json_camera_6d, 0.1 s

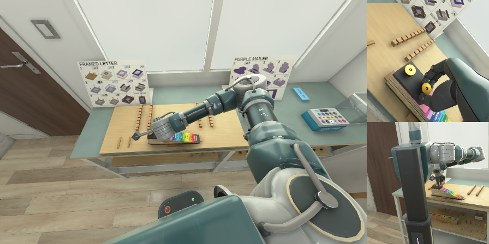R -121 56 651, 0 56 83, -34 -78 53, 17, tips 15 31 124, 24 63 125, 6 64 124, -10 41 57, -21 40 52. Base. Head -18 56. Camera 1466, 0 -56 -83
{"arm": {"position": [-0.121, 0.056, 0.651], "rotation": [-0.942, 0.279, -0.188, -0.336, -0.781, 0.526], "gripper": 0.017, "thumb": [0.015, 0.031, 0.124], "index": [0.024, 0.063, 0.125], "middle": [0.006, 0.064, 0.124], "ring": [-0.010, 0.041, 0.057], "little": [-0.021, 0.040, 0.052]}, "base": [0.000, 0.000, 0.000], "head": [-0.319, 0.977]}

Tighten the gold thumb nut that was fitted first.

{"arm": {"position": [-0.121, 0.055, 0.651], "rotation": [-0.978, 0.179, -0.111, -0.210, -0.809, 0.548], "gripper": 0.003, "thumb": [0.017, 0.051, 0.117], "index": [0.022, 0.054, 0.122], "middle": [0.006, 0.056, 0.121], "ring": [-0.009, 0.041, 0.057], "little": [-0.021, 0.040, 0.052]}, "base": [0.000, 0.000, 0.000], "head": [-0.318, 0.977]}
